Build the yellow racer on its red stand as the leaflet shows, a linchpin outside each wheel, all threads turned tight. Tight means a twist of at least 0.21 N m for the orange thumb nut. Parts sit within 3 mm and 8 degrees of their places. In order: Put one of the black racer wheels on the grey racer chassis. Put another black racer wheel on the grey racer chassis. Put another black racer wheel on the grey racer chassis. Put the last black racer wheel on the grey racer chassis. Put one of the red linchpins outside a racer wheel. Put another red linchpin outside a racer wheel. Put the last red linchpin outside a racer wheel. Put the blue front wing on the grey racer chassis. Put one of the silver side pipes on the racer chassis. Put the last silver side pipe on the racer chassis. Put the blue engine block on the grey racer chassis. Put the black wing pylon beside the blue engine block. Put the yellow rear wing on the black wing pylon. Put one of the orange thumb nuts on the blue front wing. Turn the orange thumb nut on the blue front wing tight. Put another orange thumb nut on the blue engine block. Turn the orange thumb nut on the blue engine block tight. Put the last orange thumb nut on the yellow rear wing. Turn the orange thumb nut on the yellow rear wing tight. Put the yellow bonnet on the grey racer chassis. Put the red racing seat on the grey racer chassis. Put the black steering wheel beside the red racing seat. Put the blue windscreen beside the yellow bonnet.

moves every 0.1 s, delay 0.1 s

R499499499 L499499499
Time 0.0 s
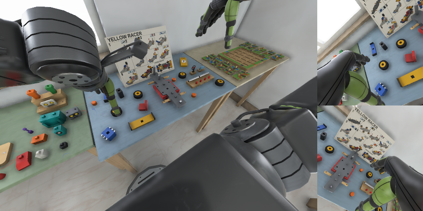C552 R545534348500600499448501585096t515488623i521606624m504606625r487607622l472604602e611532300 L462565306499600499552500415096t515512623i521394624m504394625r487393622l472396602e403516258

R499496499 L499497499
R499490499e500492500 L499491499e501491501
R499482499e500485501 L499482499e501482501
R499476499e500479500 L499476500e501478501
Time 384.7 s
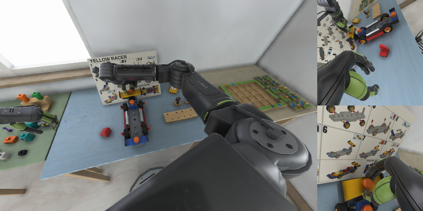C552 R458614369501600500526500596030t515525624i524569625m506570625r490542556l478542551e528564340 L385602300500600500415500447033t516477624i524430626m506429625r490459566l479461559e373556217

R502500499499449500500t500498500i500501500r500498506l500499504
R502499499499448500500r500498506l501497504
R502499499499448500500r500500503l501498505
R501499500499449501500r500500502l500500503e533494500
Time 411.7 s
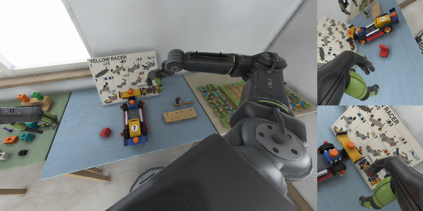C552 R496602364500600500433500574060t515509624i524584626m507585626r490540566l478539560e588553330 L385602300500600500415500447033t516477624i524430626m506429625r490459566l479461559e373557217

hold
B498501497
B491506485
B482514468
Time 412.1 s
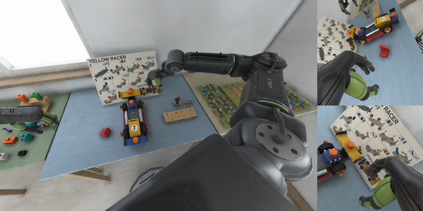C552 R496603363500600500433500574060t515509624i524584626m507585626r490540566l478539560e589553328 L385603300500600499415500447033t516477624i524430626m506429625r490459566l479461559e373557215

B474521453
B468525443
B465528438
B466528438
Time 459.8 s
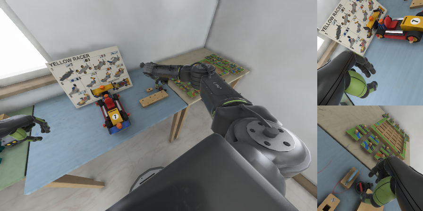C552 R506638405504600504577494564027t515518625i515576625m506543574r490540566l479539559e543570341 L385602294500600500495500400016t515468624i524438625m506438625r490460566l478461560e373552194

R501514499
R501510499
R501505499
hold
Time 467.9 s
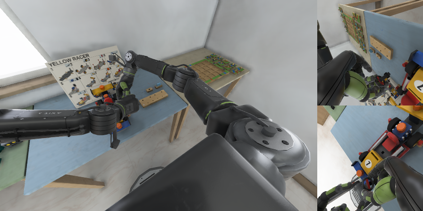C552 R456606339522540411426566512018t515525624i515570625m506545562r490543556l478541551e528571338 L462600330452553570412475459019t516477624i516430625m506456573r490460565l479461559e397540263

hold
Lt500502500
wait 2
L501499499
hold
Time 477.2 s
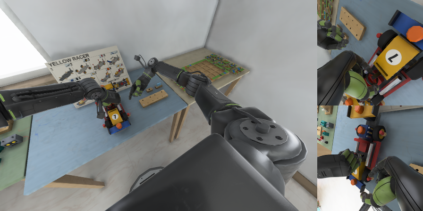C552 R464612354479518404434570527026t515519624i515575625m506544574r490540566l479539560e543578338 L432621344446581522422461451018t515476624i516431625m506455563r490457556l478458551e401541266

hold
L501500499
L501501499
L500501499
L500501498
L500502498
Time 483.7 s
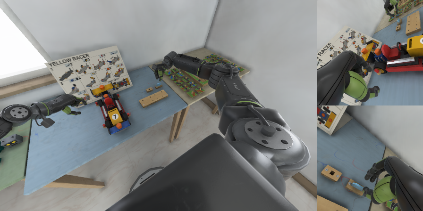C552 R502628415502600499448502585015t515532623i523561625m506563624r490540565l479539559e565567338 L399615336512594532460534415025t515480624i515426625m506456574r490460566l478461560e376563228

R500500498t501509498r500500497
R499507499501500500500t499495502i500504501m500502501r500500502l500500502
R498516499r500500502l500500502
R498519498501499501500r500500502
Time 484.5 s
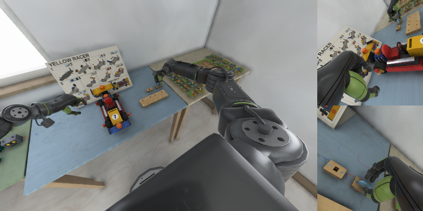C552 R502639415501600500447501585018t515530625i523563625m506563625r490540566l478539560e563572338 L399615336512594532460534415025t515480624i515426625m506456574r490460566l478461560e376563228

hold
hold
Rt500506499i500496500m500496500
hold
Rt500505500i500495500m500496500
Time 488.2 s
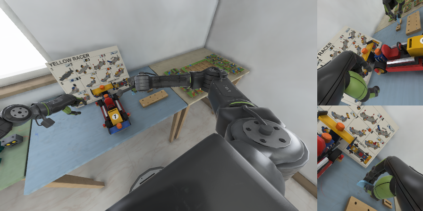C552 R460614366493596528449472581001t515539624i523554626m507555625r490542556l478541551e554572340 L399615336512594532460534415025t515480624i515426625m506456574r490460566l478461560e376563228

R468489459507500501500e459507500
R468490460507500501500e457507498
R469490461506500502500e455506495
R470493462506500502500e455506492
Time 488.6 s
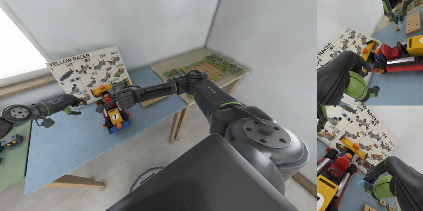C552 R446609349491592538450463578001t515539624i523554626m507555625r490542556l478541551e535575339 L399615337512594532460534415025t515480624i515426625m506456574r490460566l478461560e376564228

R473497465506500501500
R480507475504500501500
R489516485502500501500
R497512494
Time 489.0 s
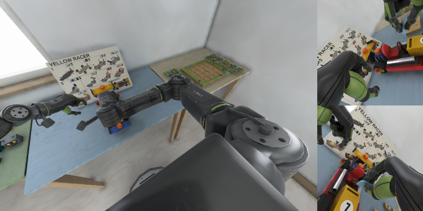C552 R436612338489589543451457576001t515539624i523554626m507555625r490542556l478541551e522580335 L399615337512594532460534415025t515480624i515426625m506456574r490460566l478461560e376563228

hold
R501499500500499500500
hold
hold
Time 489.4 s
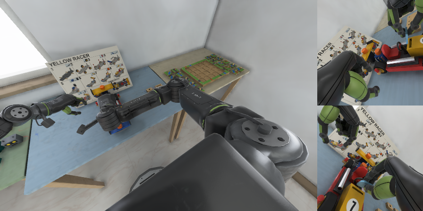C552 R436613337489589544450457575001t515539624i523554626m507555625r490542556l478541551e522580334 L399615337512594532460534415025t515480624i515426625m506456574r490460566l478461560e376563228

hold
hold
R502499501
R503499501
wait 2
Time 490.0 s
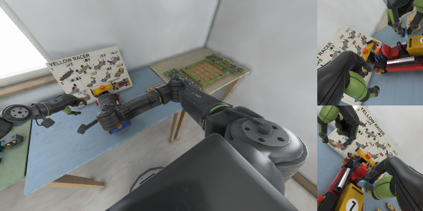C552 R436613337489589544450457575001t515539624i523554626m507555625r490542556l478541551e523580334 L399615337512594532460534415025t515480624i515426625m506456574r490460566l478461560e376564228

R502502499502501503500
R503504498503501506500t502511497r500501500l500501500
R503505498502501506500
R502504499
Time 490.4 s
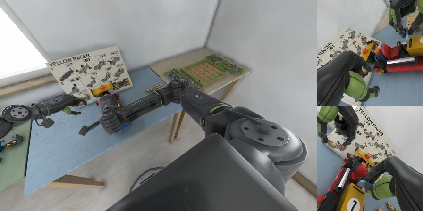C552 R437614337485587546454452575001t515539624i523554626m507555625r490542556l478542551e524583334 L399615337512594532460534415025t515480624i515426625m506456574r490460566l478461560e376564228

R501503499
R501500500500500501500
hold
hold
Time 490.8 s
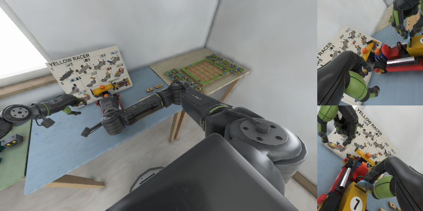C552 R437616337483587547455451575001t515539625i523554626m507555625r490543556l478542551e524583333 L399615337512594532460534415025t515480624i515426625m506456574r490460566l478461560e376564228

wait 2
R501500498500500499500
R502501498e498497501
R502501498499500499500
R503501498
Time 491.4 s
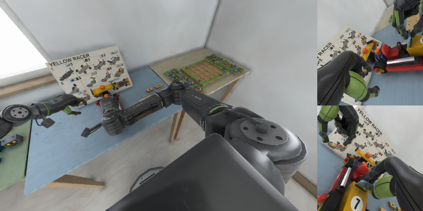C552 R437616337484587546454452575001t515539625i523554626m507555625r490543556l478542551e524582334 L399615337512594532460534415025t515480624i515426625m506456574r490460566l478461560e376563228

R503501497
R503501498498500499500
R501500500494501496500
R499498503490502494500
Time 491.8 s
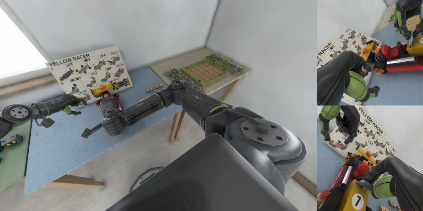C552 R437617336486589543453455576001t515539625i523554626m507555625r490543556l478542551e524583334 L399615337512594532460534415025t515480624i515426625m506456574r490460566l478461560e376563228

R497497505487503492500
R497498505486503492500
R496499505486502493500
R496499505486502495500
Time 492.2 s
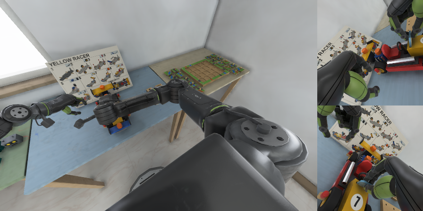C552 R436617337498597525453477585001t515539625i523554626m507555625r490543556l478542551e520580333 L399615337512594532460534415025t515480624i515426625m506456574r490460566l478461560e376563228

R499500504488502500500
R502501504490501505500
R504504505492500506500e515503503
R503505504494500506500
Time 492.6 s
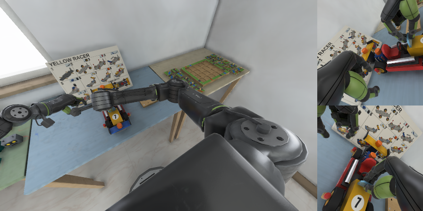C552 R436618339497600507455492589001t515539625i523554626m507555625r490543556l478542551e524581334 L399615337512594532460534415025t515480624i515426625m506456574r490460566l478461560e376563228

R502502502
hold
R501499500t503511496i499495498m499495498
hold
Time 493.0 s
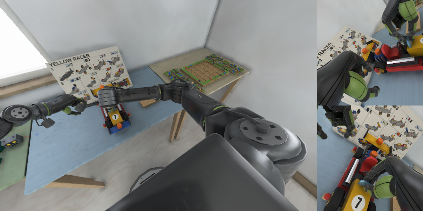C552 R436620339493600503455494589001t515539625i523554626m507555625r490543556l478542551e525582334 L399615337512594532460534415025t515480624i515426625m506456574r490460566l478461560e376564228

Rt502509497i500496498m499496498
Rt500503499i500498499m500499499
Rt500499500i500501500m501501500
Rt500497500i500503500m501503500
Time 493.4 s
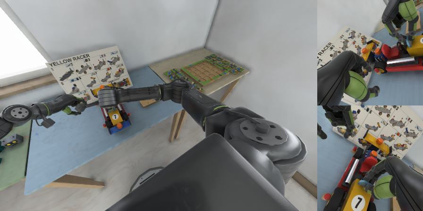C552 R436620339493600504455494589002t515538624i524554626m506556625r490543556l478542551e525582334 L399615337512594532460534415025t515480624i515426625m506456574r490460566l478461560e376564228

Rt500495500i500505500m500505500
Rt500495500i499506500m500505500r500499502l501498502
Rt500497500i499504500m500502500r500498506l500499503
Ri500501500r500499504l500498505
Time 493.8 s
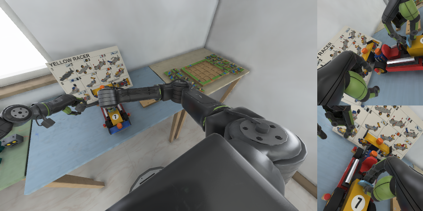C552 R436620339493600504455494589013t515533625i523560626m507561625r490542557l478541552e525582334 L399615337512594532460534415025t515480624i515426625m506456574r490460566l478461560e376564228

R501497499t500501500l500499503
R501488499m499500500r500500502
R503478501498500500500l501500502 L501497498t500503500i500498500
R512473510489499502500r500500502 L498492492
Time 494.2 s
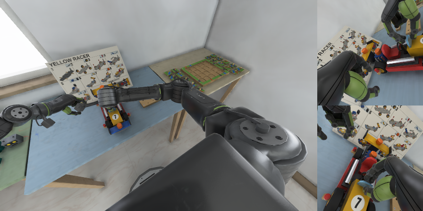C552 R436617339493600503455494589012t515533625i524560626m506560625r490541562l478540556e525580335 L399615336512594532460534415025t515480624i515426625m506456574r490460566l478461560e376563228

R522473519479498504500t500499500i500501500m500501500r500500502 L495486486t500505500i500495500
R529475524473497506500r500500502l500500502 L493483484
R531479526470497507500t500496500i500504500m500504500r500500502 L494483483t500505500i500495500
R529484526471498506500t500496500i500504500 L493483483e496491485
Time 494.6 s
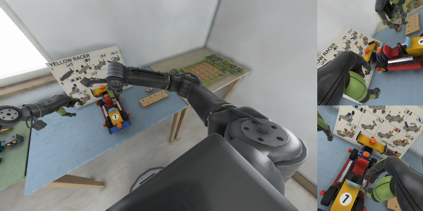C552 R445606347487595470452520585014t515532625i524561626m506561625r490541564l479540559e539578338 L396610331512594532460534415032t515485624i515421625m506456574r490460566l478461560e374561220

R525489523474498506500t500495500i500505500m500505500r500499501 L492483483t500505500i500496500e497491485
R522492519478498505500t500495500i500504500m500504500 L492483483t500503500e497492485
R519495516481498504500t500495500i500505500m500505500 L494485485
R517498513483498504500t500495500i500505500m500505500 L497491490
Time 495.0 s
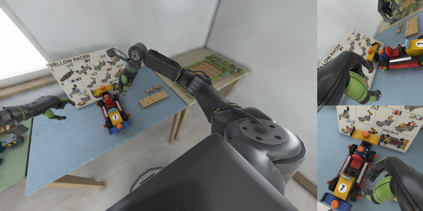C552 R455601355481575437446546571026t515526625i524567626m506567625r490540566l478540559e545578338 L392602323512594532460534415039t515490624i515416625m506456574r490460566l478461560e372556213

R516497513485499504500t500496500i500504500m500504500
R516499514485499503500t500495500i500505500m500505500
R516499514484499503500t500495500i500504500m500504500
R516499513484499503500t500494500i500506500m500505500
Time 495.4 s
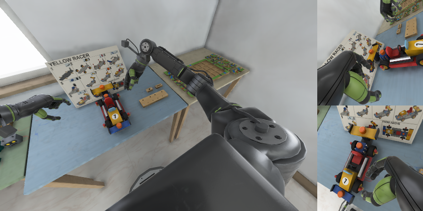C552 R462599360479556420442558556038t515521625i524573626m506573625r490540566l478540559e544578338 L391600322512594532459534415039t515490624i515416625m506456574r490460566l478461560e372556212

R516498512485498503500m500504500
R516498512485498503500t501494500i500506500m500506500
R515499512485499503500
R514499511486499503500t500494500i500506500m500506500
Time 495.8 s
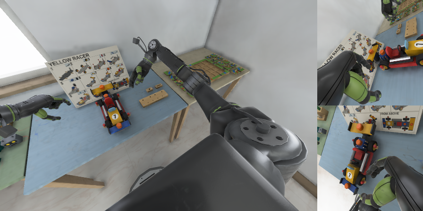C552 R469598365478533408437567539051t515514625i524580626m506580625r490540566l478540559e539575339 L392601322512594532459534415039t515490624i515416625m506456574r490460566l478461560e372556212

R513499511488498502500i500504500
R510499507491499501500
hold
R502499498500500500500
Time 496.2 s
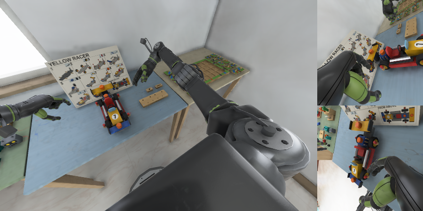C552 R474598369479517404434571527060t515510625i524584626m506584625r490540566l478540559e531568340 L392601322512594532460534415039t515490624i515416625m506456574r490460566l478461560e372556212

hold
hold
hold
hold
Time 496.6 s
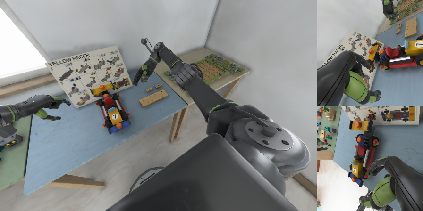C552 R473598369479517404434570527060t515510625i524584626m506584625r490540566l478540559e531569340 L391601322512594532459534415039t515490624i515416625m506456574r490460566l478461560e372556212

R500499497 L501499499
R501499496
hold
hold
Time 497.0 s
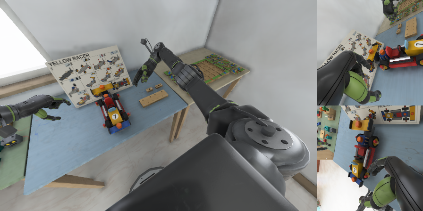C552 R473598368479517404434570527060t515510625i524584626m506584625r490540566l478540559e532570340 L392601322512594532459534415039t515490624i515416625m506456574r490460566l478461560e372556212

hold
hold
hold
hold
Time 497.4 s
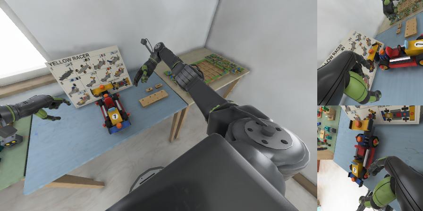C552 R473598368479517404434570527060t515510625i524584626m506584625r490540566l478540559e532570340 L392601322512594532459534415039t515490624i515416625m506456574r490460566l478461560e372556212

hold
hold
hold
hold
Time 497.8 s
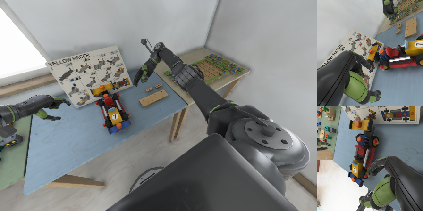C552 R473598368479517404434570527060t515510625i524584626m506584625r490540566l478540559e532570340 L392601322512594532459534415039t515490624i515416625m506456574r490460566l478461560e372556212

done
